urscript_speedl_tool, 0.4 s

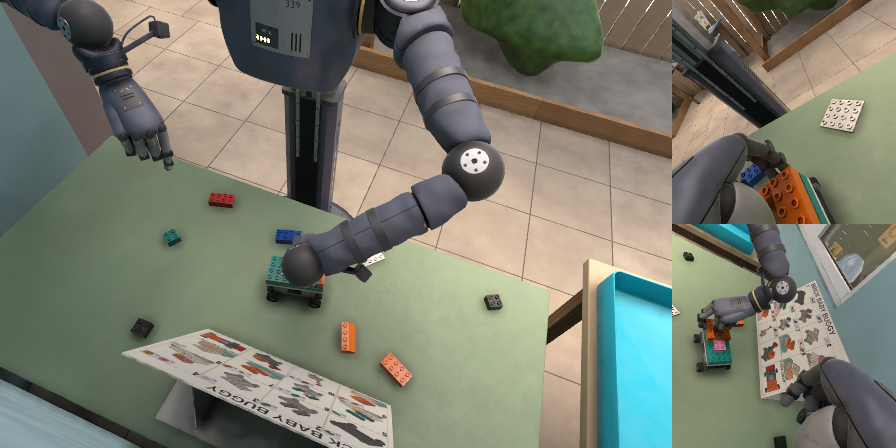R -278 549 537, 0 100 -1, 62 -1 -78, 28, tips 15 17 124, 15 76 126, 7 44 74, -10 40 66, -21 39 60. L 20 786 445, 0 100 1, -14 1 -99, 57, tips 15 -9 124, 24 -81 125, 6 -81 125, -10 -43 57, -22 -42 51. Base. Camera 883, 6 81 59, 100 -8 0

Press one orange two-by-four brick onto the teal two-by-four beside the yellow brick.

speedl(in_tool([0.000, 0.000, 0.000, 0.00, 0.00, 0.00]), a=5) # right
rq_move(179) # right
set_thumb([0.000, 0.000, 0.000]) # right
set_index([0.000, 0.000, 0.000]) # right
set_middle([0.000, 0.000, 0.000]) # right
set_ring([0.000, 0.000, 0.000]) # right
set_little([0.000, 0.000, 0.000]) # right
speedl(in_tool([0.000, 0.000, 0.016, 0.00, 0.00, 0.00]), a=5) # left
rq_move(142) # left
set_thumb([0.000, -0.003, -0.001]) # left
set_index([0.000, 0.000, 0.000]) # left
set_middle([0.000, 0.000, 0.000]) # left
set_ring([0.000, 0.000, 0.000]) # left
set_little([0.000, 0.000, 0.000]) # left
set_base([0.000, 0.000, 0.000])
